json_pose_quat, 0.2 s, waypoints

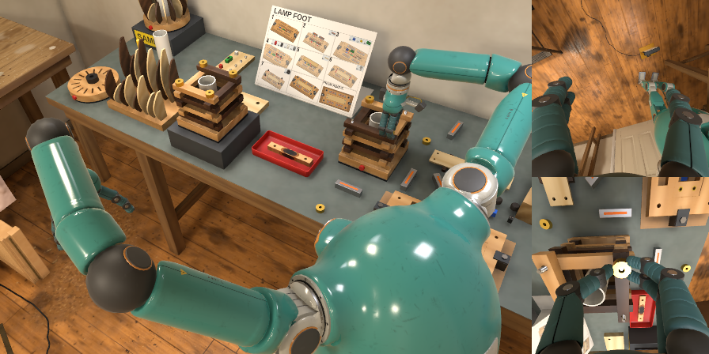R 401 -376 184, -1 0 -100, -42 91 0, 16, tips 0 -17 145, 12 16 146, -12 16 146. L 401 457 358, 0 -1 -100, 0 -100 1, 126, tips 0 75 145, 12 -74 147, -12 -74 147. Base. Camera -316 449 1112, 60 -34 -73, -53 -84 -5
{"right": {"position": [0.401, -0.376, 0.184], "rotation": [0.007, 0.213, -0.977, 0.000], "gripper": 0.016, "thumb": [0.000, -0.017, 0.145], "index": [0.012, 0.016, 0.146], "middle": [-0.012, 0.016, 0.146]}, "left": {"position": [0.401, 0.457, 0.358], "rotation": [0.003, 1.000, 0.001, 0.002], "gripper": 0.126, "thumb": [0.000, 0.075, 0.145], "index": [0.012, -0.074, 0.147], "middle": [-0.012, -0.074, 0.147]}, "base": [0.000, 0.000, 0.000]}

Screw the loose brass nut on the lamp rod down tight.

{"right": {"position": [0.400, -0.376, 0.184], "rotation": [0.002, -0.035, -0.999, 0.001], "gripper": 0.001, "thumb": [0.000, 0.000, 0.137], "index": [0.012, 0.002, 0.141], "middle": [-0.012, 0.003, 0.142]}}
